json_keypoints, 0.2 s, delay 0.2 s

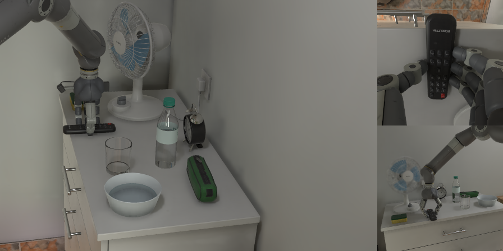R 581 -454 24, 0 0 -100, 100 -4 0, 40, tips 0 -34 176, 30 29 178, 0 29 178, -30 29 178. Camera -1303 -167 967, 85 -29 -44, -29 -96 7
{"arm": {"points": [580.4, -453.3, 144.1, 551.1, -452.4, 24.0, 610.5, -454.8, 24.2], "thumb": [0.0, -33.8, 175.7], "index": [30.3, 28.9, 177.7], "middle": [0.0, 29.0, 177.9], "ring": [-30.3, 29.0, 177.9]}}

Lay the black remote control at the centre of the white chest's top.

{"arm": {"points": [550.7, -484.3, 178.0, 528.9, -483.7, 57.9, 573.7, -485.5, 58.1], "thumb": [0.0, -10.5, 168.2], "index": [30.3, 17.7, 174.9], "middle": [0.0, 17.0, 174.9], "ring": [-30.3, 17.7, 175.1]}}
